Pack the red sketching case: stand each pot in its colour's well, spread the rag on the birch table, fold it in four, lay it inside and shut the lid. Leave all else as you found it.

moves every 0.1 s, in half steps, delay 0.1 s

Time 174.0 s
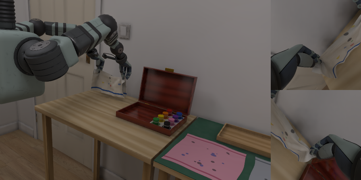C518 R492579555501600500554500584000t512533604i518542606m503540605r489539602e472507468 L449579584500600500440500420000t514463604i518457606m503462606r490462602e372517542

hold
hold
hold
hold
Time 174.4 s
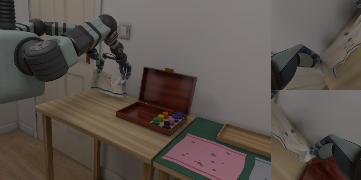C518 R492579555501600500554500584000t512533604i518542606m503540605r489539602e472507468 L449579584500600500440500420000t514464604i518456606m503462606r490462602e372517542

hold
hold
hold
hold
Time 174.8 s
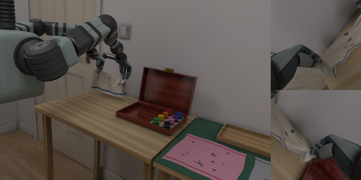C518 R492579555501600500554500584000t512533604i518542606m503540605r489539602e472507468 L449579584500600500440500420000t514463604i518457606m503462606r490462602e372517542

hold
hold
hold
hold
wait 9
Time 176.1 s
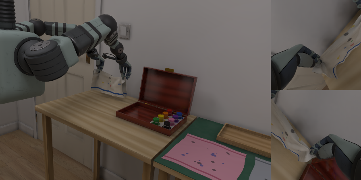C518 R492579555501600500554500584000t512533604i518542606m503540605r489539602e472507468 L449579584500600500440500420000t514464604i519457606m503462606r490462602e372517542

hold
hold
hold
hold
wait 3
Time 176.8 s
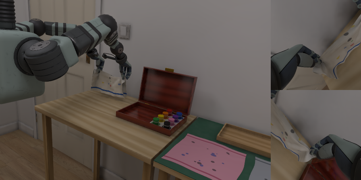C518 R492579555501600500554500584000t512533604i518542606m503540605r489539602e472507468 L449579584500600500440500420000t514463604i519457606m503462606r490462602e372517542

hold
hold
hold
hold
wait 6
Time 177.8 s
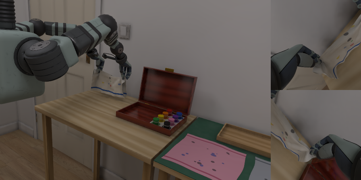C518 R492579555501600500554500584000t512533604i518542606m503540605r489539602e472507468 L449579584500600500440500420000t514464604i519457606m503462606r490462602e372517542

hold
hold
hold
hold
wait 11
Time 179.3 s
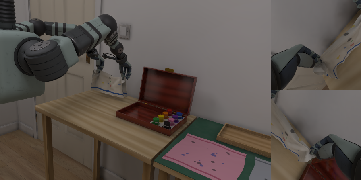C518 R492579555501600500554500584000t512533604i518542606m503540605r489539602e472507468 L449579584500600500440500420000t514463604i519457606m503462606r490462602e372517542

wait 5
R501502496 L498502498500504500500
R501506496500498500500 L498506498500510500500
R499512496500496500500 L499512496500518500500
R499514496502494500500 L499516496500524500500
